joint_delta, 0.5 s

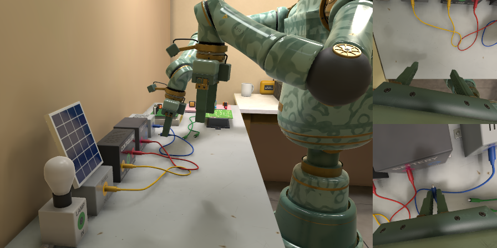R joints 91 5 -118 76 -121 67 -118, 523 -13 56, 22 0 -97, -2 -100 -1, 10. L joints 40 59 -29 127 126 -139 91, 382 305 202, 6 -3 -100, -21 -98 1, 80. Torso joints 360. Base. Camera 365 1005 358, 8 -96 -26, -100 -9 1

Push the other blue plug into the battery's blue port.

R479483504437519487457490 B500500500
